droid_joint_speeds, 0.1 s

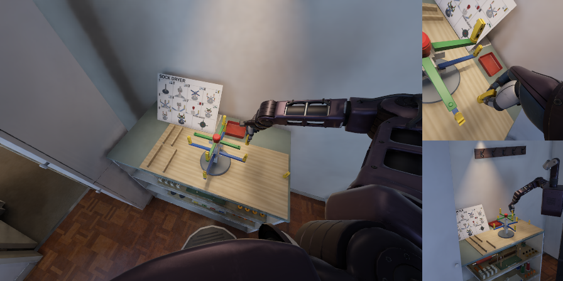R joints 97 62 -120 111 60 -57 73, 470 -257 215, -23 6 -97, 95 -20 -23, 2, tips 13 27 104, 16 46 106, 6 37 53, -8 35 47, -18 35 43. Torso joints 900. Base. Camera 123 -18 712, 59 -12 -80, -20 -98 0

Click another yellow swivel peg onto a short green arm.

[0.31, -0.16, -0.03, 0.92, -0.51, -1.00, 1.65, 1.00, 0.000, 0.000, 0.000, 0.000, 0.000, 0.000, 0.000, 0.000, 0.000, 0.000, 0.000, 0.000, 0.000, 0.000, 0.000, -0.017, 0.000, 0.000, 0.00]
